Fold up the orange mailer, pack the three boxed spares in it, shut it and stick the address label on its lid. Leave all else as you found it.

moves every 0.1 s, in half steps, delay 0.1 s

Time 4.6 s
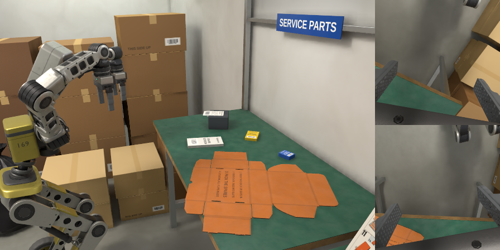C522 R415597549500600500447500585110e373568496 L411610626500600500447500585110e347570657

hold
R500496500 L500496500
R500488500e500488500 L500488500e500488500
R500476500e500474500 L500476500e500474500
R500464500e500462500 L500464500e500462500
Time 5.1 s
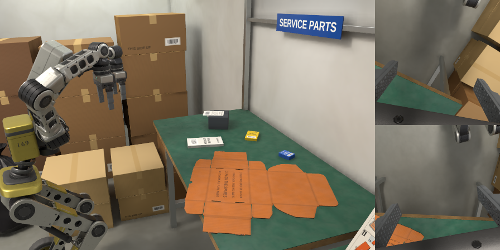C522 R415595549500600500447500585110e373567496 L411608626500600500447500585110e347570656

R500454500e500458500 L500454500e500458500
R500446500e500454503 L500444500e501456496
R500450500e500456503 L500450500e500456497
R500456500e500458500 L500458500e500458500
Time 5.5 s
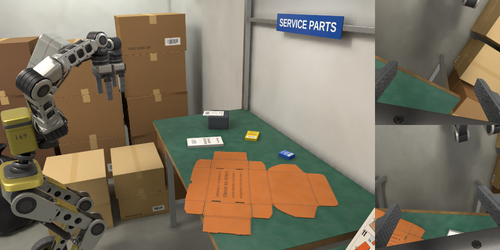C522 R415584549500600500447500585110e373558497 L411597626500600500447500585110e347561656

R500460500e500458500 L500460500e500458500
R500460500e500458500 L500458500e500458500
R500458500e500458500 L500458500e500458500
R500460500e500458500 L500462500e502458501
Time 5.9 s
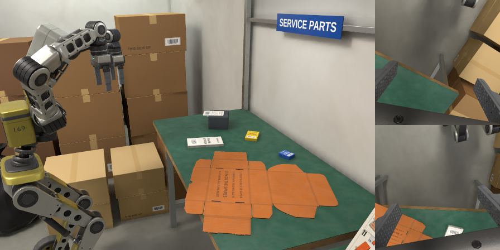C522 R415575549500600500447500585110e373549497 L411588626500600500447500585110e347552656

R500458500e500458500 L500458500e500458500
R500458500e500458500 L500458500e500458500
R500458500e500458500 L500458500e500458500
R500460500e500458500 L500460500e500458500
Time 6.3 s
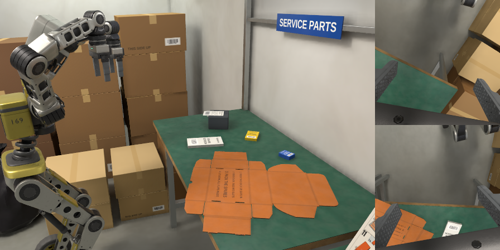C522 R415566549500600500447500585110e373540497 L411579626500600500447500585110e347543656

R500460500e500460500 L500460500e502458501
R500460500e500458500 L500460500e500458500
R500460500e501460498 L500462500e502458501
R500468500e501460496 L500468500e499460504
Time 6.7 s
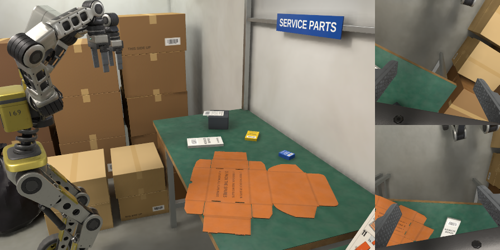C522 R415558549500600500447500585110e373531497 L411571626500600500447500585110e347534656

R500480500e501470496 L500478500e500468506
R500492500
hold
hold
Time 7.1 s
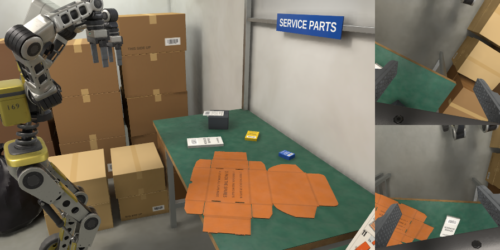C522 R415554549500600500447500585110e373525496 L411567626500600500447500585110e347527657

hold
hold
R500498500
B501500496
B503500490
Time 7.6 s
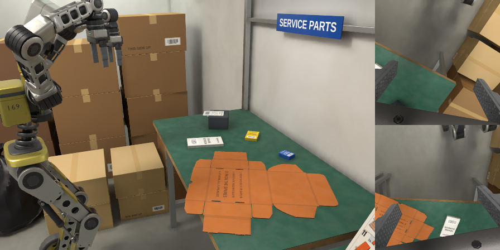C522 R415554549500600500447500585110e373525496 L411567626500600500447500585110e347528657

B506500482
B508500474
L501500498 B510500467
B512499460
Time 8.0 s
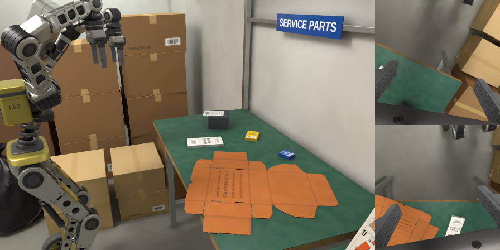C522 R415554545500600500452500588110e371525495 L415567622500600500452500588110e353528656

R498500499 B515499454
B517499447
R501500498 B518499441
B520499436
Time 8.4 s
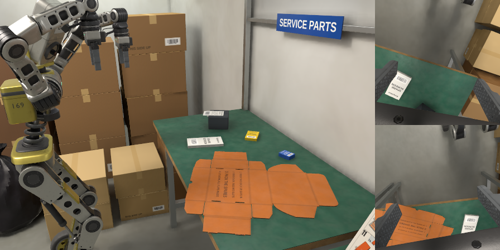C522 R414554535500600500465500594110e364526491 L426567610500600500465500594110e367528654

B521499431
R500500500 L501500498 B523499427
B524498423
B525498420
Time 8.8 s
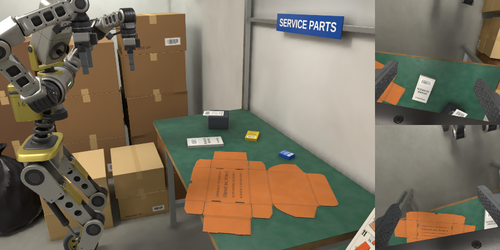C522 R410554520500600500486500599110e353526488 L437567592500600500485500599110e389528647

B525498418
B525498416
B526498415
B527498415
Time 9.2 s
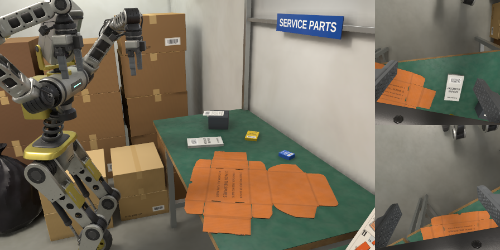C522 R402554505500600500510500599110e339526488 L446567567500600500510500599110e412528633

B527498415
B526498416
B525498417
B524498420
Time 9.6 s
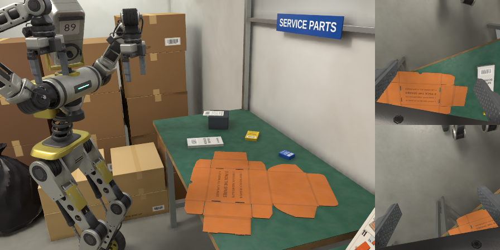C522 R390554491500600500535500594110e324526491 L448567541500600500535500594110e432528612

B524498423
B523498426
B522499430
B520499435
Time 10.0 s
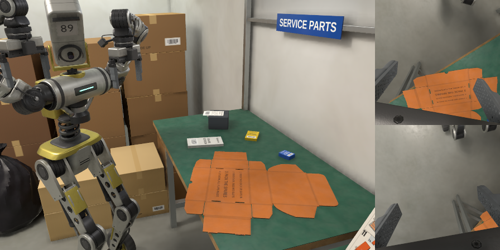C522 R376554482500600500555500584110e312526496 L445567517500600500555500584110e445528590

B518499441
B516499447
B515499453
B513500459
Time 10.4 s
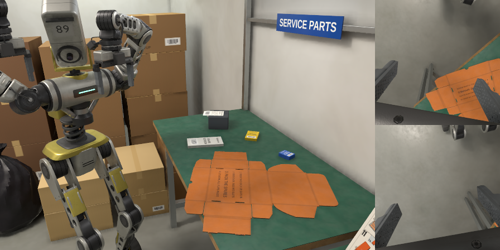C522 R365554477500600500568500573110e304526503 L438567500500600500568500573110e451528571

L502500501 B510500466
B508500473
R502500501 B506500481
B504500489
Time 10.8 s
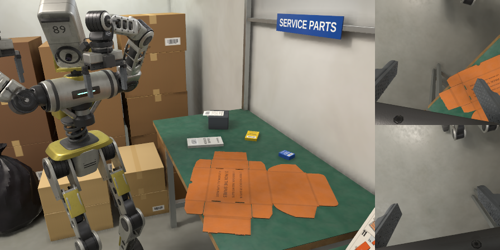C522 R358554476500600499575500566110e300526507 L434567492500600500575500566110e454528560

L503500500
B505500507
B512500520
B522500533
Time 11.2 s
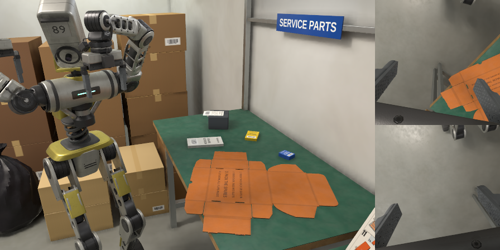C522 R360554475500600499575500566110e300525507 L435567491500600500575500566110e455528558

R507500495 L504502498 B530501545
B537502555
L504500501 B542503564
B546503571
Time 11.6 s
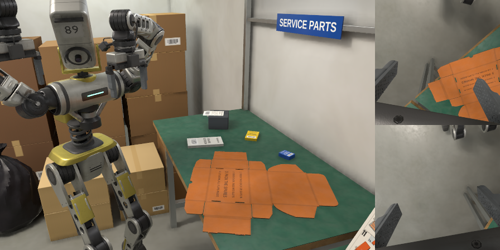C522 R384554463500600500565500576110e317525489 L456567490500600500565500576110e464528559

B549503576
B550503577
R502500501 B550504577
B548504574
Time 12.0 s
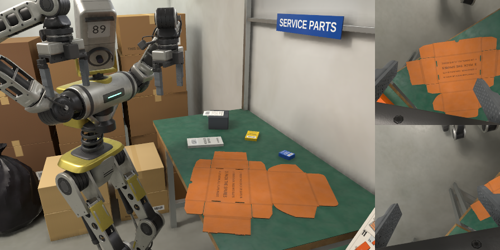C522 R424554453500600500546500589110e352525464 L488567495500600500546500589110e480528565

B545503569
B540502562
B534502553
R497500500 B527501542
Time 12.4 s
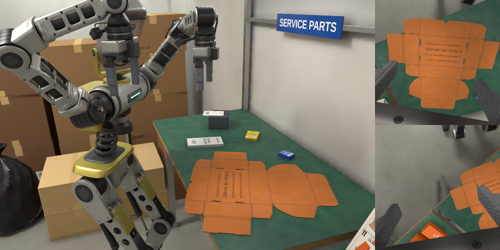C522 R461554452500600500528500596110e390525449 L515567506500600500528500596110e494528573

B519501530
R496500499 L496498499 B511500517
R494500498 L494498498
hold
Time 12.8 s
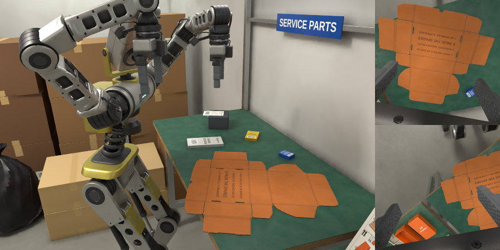C522 R475554454500600500520500598110e408525444 L525567512500600500520500598110e500528578

hold
hold
hold
hold
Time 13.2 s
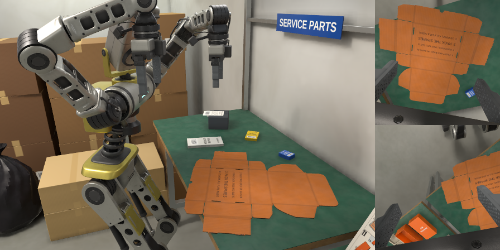C522 R474554454500600500520500598110e408526444 L524567512500600500520500598110e500528578

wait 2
L504502498498500499500
L507504495498500496500
L514506491497498495500
L520510486494498492500
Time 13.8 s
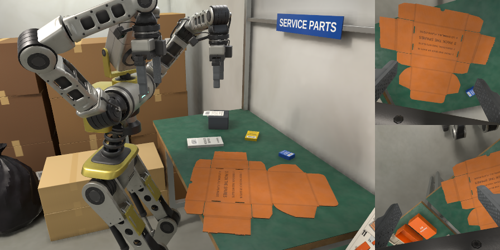C522 R474554454500600500520500598110e408526444 L525567511501600499520500598110e500528578

L526512483492498488500
L531514480489496485500
L535514475489496482500
L542514470486498480500
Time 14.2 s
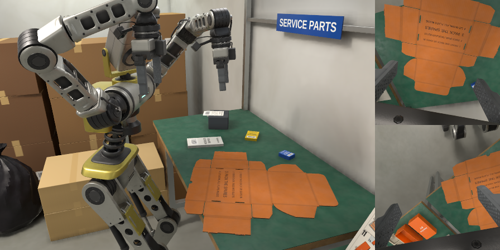C522 R474554454500600500520500598110e408525444 L530570508509599494518504598110e501529578

L546516466484500478500
L550514464481500476500
L551512460481502473500
L551508454478504470500e514512502
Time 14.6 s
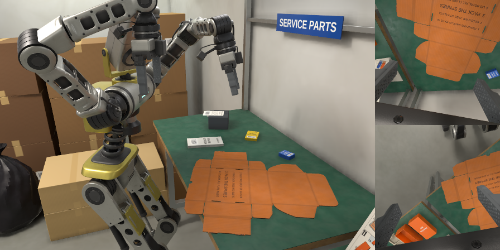C522 R474554453500600500520500598110e408525444 L540573501525595483519512597110e502530577

L550504448475508470500
L549500444474512469500
L544496443472514468500
L536492438471518466500
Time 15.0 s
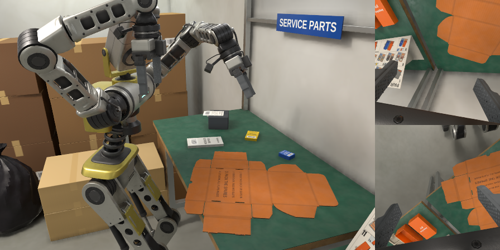C522 R474554454500600500520500598110e408525444 L551574490543583466528524593110e505533577

L528486434471524466500
L520480432471530464500e520522504
L510474434469536462500e523526510
L497466436469542460500e522526511
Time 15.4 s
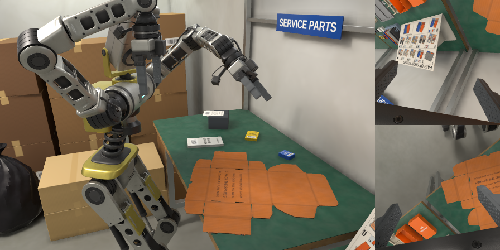C522 R474554453500600500520500598110e408525444 L557571476554561442550532580110e508536578

L486460443472546457500e524526513
L478458452474548456500e525528514
L477458466479546455500
L476462479483544450500
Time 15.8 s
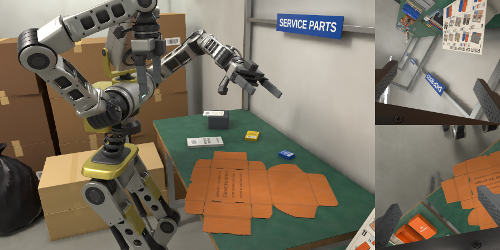C522 R474554453500600500520500598110e408525444 L555563464544531416581526552110e513542580

L474466490485542447500
L473474500488540447500
L472484510491538447500e521538524
L470498516492538445500
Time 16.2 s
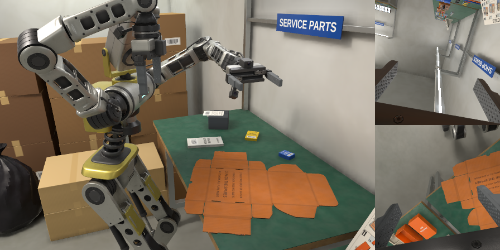C522 R474554453500600500520500598110e408525444 L549557462523509403597496522110e518549584

L469516523498538445500
L471528530502536443500e519540524
L472542534506534444500e517542526
L479560540509534447500e516544524
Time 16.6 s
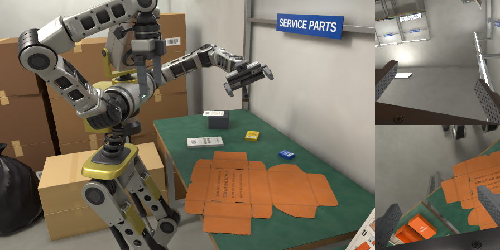C522 R474554453500600500520500598110e408526444 L543559466497502400590457496110e522557590

L483572544514532448500e513542525
L489584549518530449500e511542523
L495594554522528450500e509538524
L505602561525528453500e506536524
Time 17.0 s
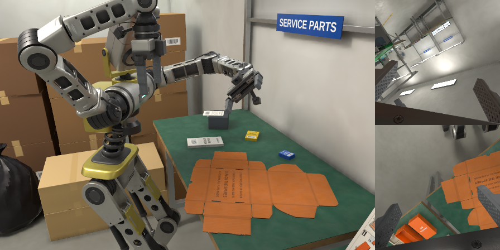C522 R474554453500600500520500598110e408525444 L539574476477517404564428472110e525566595

L511606566528526456500e504538525
L520610571531522458500e504536522
L528610575533520460500e503534521
L534608580534518464500e500536524
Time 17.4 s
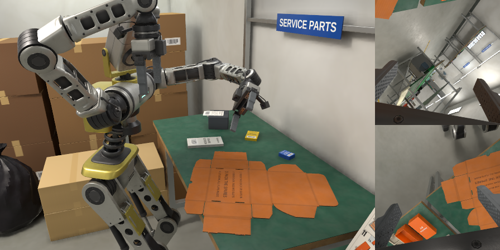C522 R474554454500600500520500598110e408526444 L541596489470544416531421447110e526574601

L537602585537516466500e500532521
L540598588539514470500e498528520
Re498502499 L541590589538512472500e497526519
L541584592538510475500e497526519
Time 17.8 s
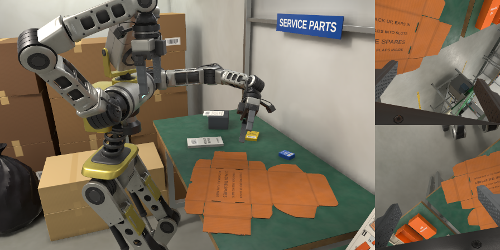C522 R474554454500600500520500598110e408526444 L549618507475571435504433426110e526582606

L541574592538508478500e497524516
L540568591537506482500e494522519
L537558588536504483500e495522514
L534550586534502485500e494524516
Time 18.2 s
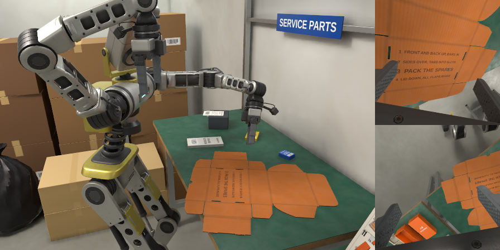C522 R474554454500600500520500598110e408526443 L557634527485590458490456411110e525587610

L529540579530502487500e495518514
L526536573529500488500e494514516
L523530568526500491500e495512512
L520522560522500493500e495512512
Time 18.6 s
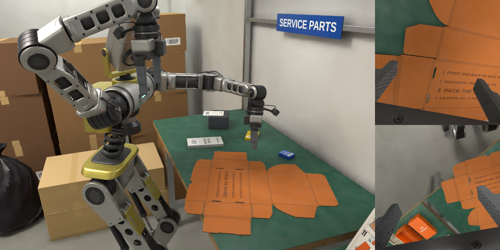C522 R474554453500600500520500598110e408526443 L564644544494598480486479403110e524591613

L516518551519500493500e498512506
L513514543518500495500e496506507
L508510533514500496500e498502506
L506508524510498498500e497508503
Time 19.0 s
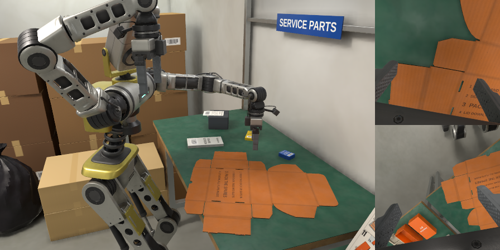C522 R474554454500600500520500598110e408525443 L568648556499600495485495401110e523593615

L504504514
L502502507503500500500
hold
hold
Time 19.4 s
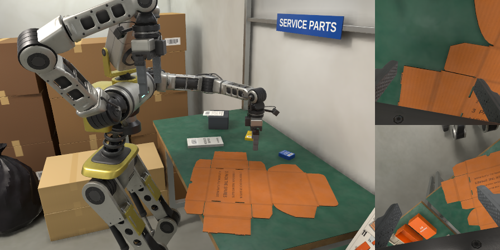C522 R474554454500600500520500598110e408525443 L568649560500600500486500401110e523594616

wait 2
R501500498501502498500
R502500494503506497500
R504500490505512494500
R506502484509518492500e496520480
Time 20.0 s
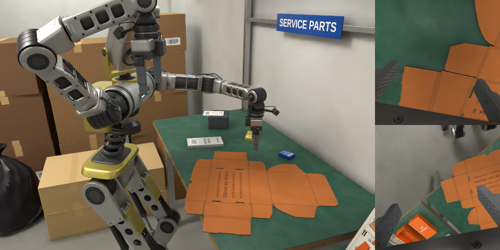C522 R474554453501600501522499597110e407526443 L568649559500600500485500401110e523594615

R508504478512522489500e495528472
R512504471516528488500e494534468
R514506469520534486500e492538464
R518508465525540487500e493546459
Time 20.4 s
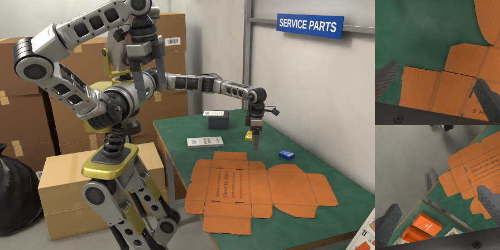C522 R476554449509599509537488592110e406531438 L568649559500600500485500401110e523594615

R520512459527544487500e496552456
R524516457532546488500e499560456
R528520456538550490500e503568454
R534524455543552493500e508574454
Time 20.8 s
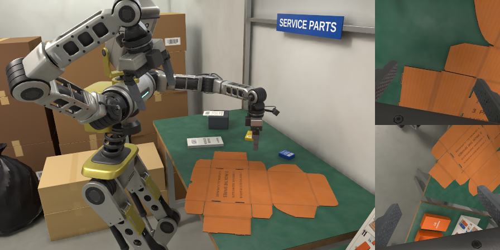C522 R480557440524594523561467571110e405542429 L568649559500600500485500401110e523594615

R540528455548554497500e514580454
R546536460552554501500e521584458
R553542464556554506500e529590461
R560550465558554513500e537592466
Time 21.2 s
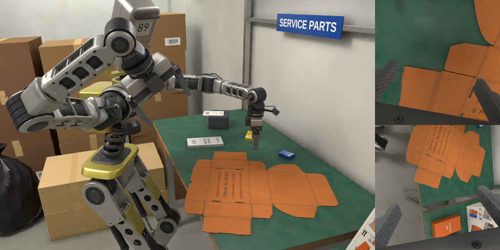C522 R488563431540581542580447527110e408559419 L568649559500600500485500401110e523594615

R569562470559554520500e546592471
R575578478561552530500e555594479
R581596486559552541500e566590486
R586616499552550553500e575582494
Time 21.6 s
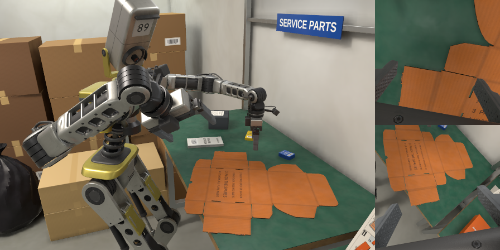C522 R503576425549565557587460471110e418579413 L568649559500600500485500401110e523594615

R589628514542546561500e578568502
R584632528530542566500e584554507
R576630540520540568500e582542513
R568624549509538566500e581534517
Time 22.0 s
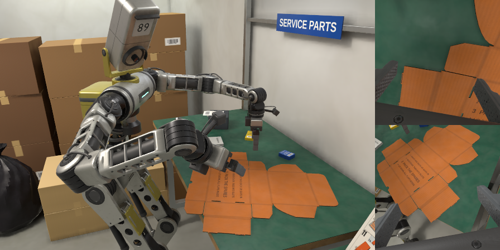C522 R521602427542566563577512437110e435594413 L569649559500600500485500401110e523594615

R562616554500534564500e581524523
R556604554492532557500e581516526
R549590553485532551500e577508528
R542578550479530545500e571504531
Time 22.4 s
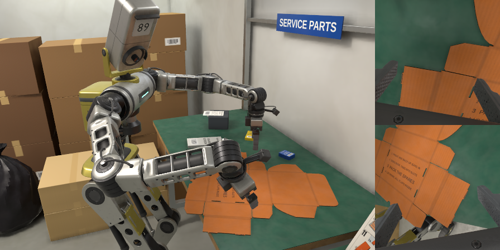C522 R535627438523580556545542421110e453600418 L569649559500600500485500401110e523594615

R538566544474530539500e570496532
R535556536469528532500e565490533
R532544528468526525500e557486532
R528532522467526519500e550484531
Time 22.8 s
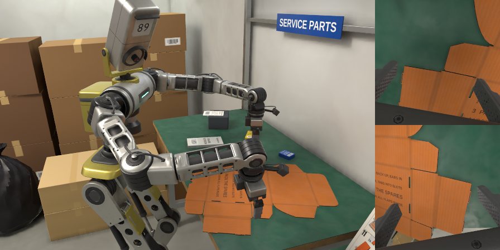C522 R543642448507593537514536408110e468599425 L569649559500600500485500401110e523594615

R527524518470524513500e546484530
R525518511472520507500e540486527
R522512506475516504500e533484523
R519506503479514503500
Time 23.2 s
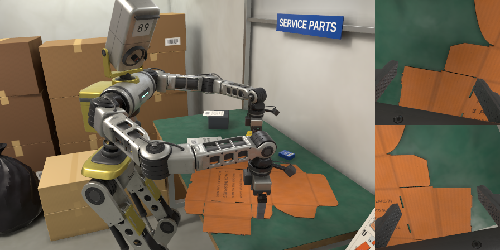C522 R549648452501599515495515401110e478596431 L568649559500600500485500401110e523594615

R514502502483510501500
R509502502489508501500
R506502500492504501500
hold
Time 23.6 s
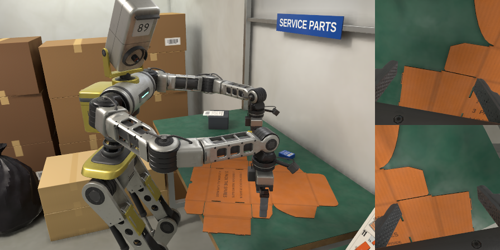C522 R552649452500600502486502401110e482594435 L568649559500600500485500401110e523594615

hold
hold
R499516502500500500470 L500518500500500500470
R499532502500502500460 L500534500500500500460
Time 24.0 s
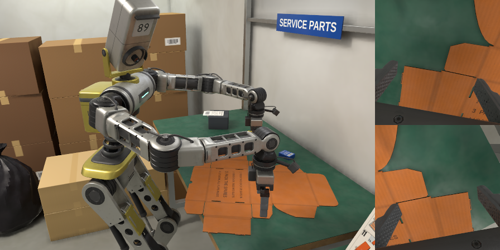C522 R553649452500600500486500401110e483594435 L568649559500600500485500401110e523594615

R499542502500502500460 L500542500500500500460
R500542500500500500460 L500542500500500500460
R500540500501500498466 L500542500500500500460
R498540499501500498471 L500540500500500500461
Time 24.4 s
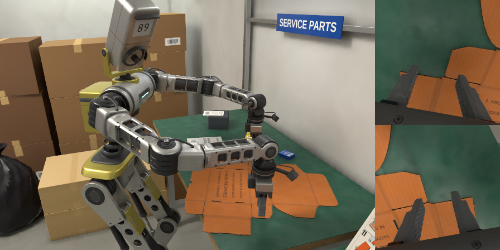C522 R553657452500600500485500401029e483597436 L569657559500600500486500401040e523598615

R498538499500500500500 L500538500
R500538500 L499538502
R502534501 L499536502
R500530500 L500530500
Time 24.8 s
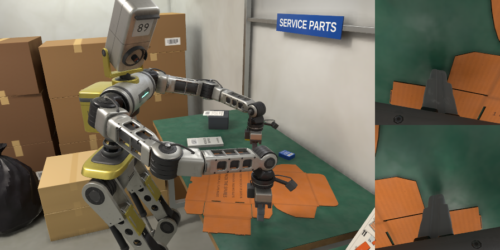C522 R553665452500600500485500401000e482601437 L568665559500600500485500401000e522601614

R499518502 L500518497
hold
hold
R502508513 L501506490
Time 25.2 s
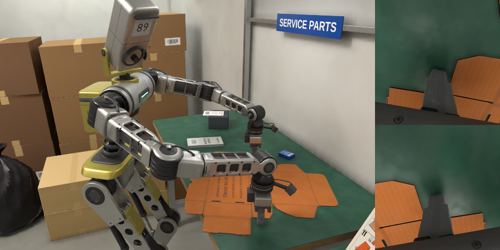C522 R553668452501600500485500401000e483602438 L568668560500600500486500401000e522603613

R506506524 L503504481
R506506532 L501504474
R505502528 L499502477
R503490521503500500500 L498488485
